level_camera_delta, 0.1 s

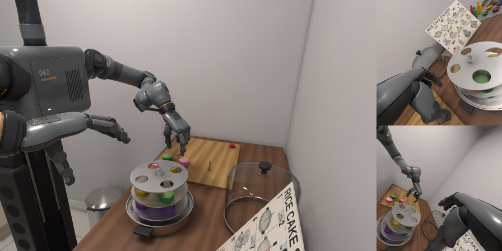R -183 212 391, 35 86 37, 60 -51 62, 96, tips 17 -13 122, 29 106 123, 6 107 125, -18 107 121. L -38 374 754, 2 100 0, -76 1 65, 39, tips 17 -9 124, 27 -84 125, 6 -44 75, -13 -41 66. Base. Camera 544, 0 35 94, 100 -1 0

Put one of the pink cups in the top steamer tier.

R500500500 L513509550500502500500t500501500i500500500m500500499r500500500 B500500500
